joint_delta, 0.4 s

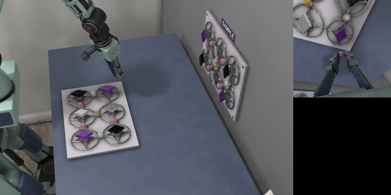R joints -28 24 -20 127 46 20 -66, 464 114 97, 23 16 -96, -56 83 0, 20. Torso joints 380. Base. Camera 339 -1037 1010, 15 73 -67, 98 -22 -1

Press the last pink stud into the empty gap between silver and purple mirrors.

R679470583595596457274497 B500500500
